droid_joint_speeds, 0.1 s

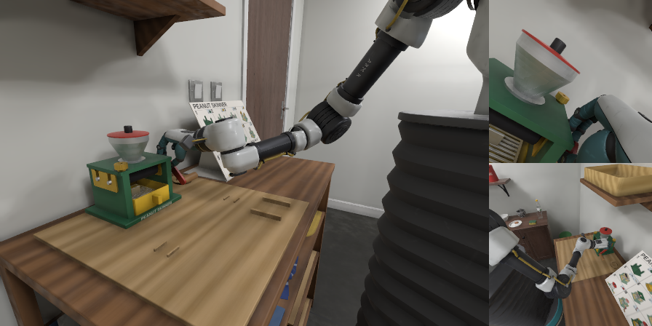R joints -7 35 86 -40 -60 94, 409 -592 112, 27 -51 -81, 33 -74 58, 15, tips 14 31 124, 24 60 125, 6 62 125, -10 43 56, -22 41 51. Torso joints 449. Base. Camera 572 45 303, -53 -79 -29, -83 55 2

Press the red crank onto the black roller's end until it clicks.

[-0.03, 0.03, 0.01, 0.02, 0.00, 0.03, 1.00, 0.000, 0.000, 0.000, 0.000, 0.000, 0.000, 0.000, 0.000, 0.000, 0.000, 0.000, 0.000, 0.000, 0.000, 0.000, 0.000, 0.000, 0.000, 0.00]
